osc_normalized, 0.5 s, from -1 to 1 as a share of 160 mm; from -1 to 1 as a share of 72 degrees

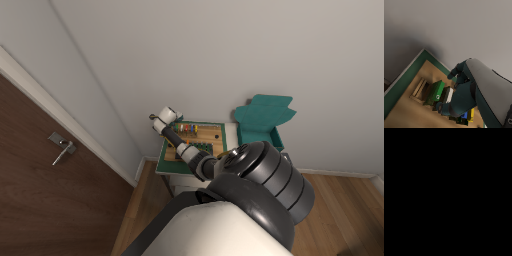R 517 -419 103, -10 -10 -99, 63 -78 2, 38, tips 15 10 124, 15 83 125, 6 44 74, -10 40 66, -21 40 59. Base. Head -47 49. Camera 44 -61 753, 44 -48 -76, -74 -68 0

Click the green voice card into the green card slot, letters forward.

[0.000, 0.002, -0.105, 0.000, 0.000, 0.000, 0.20, 0.000, 0.000, 0.000, 0.000, 0.000, 0.000, 0.000, 0.000, 0.000, 0.000, 0.000, 0.000, 0.000, 0.000, 0.000, 0.000, 0.000, 0.000, 0.000, 0.000]
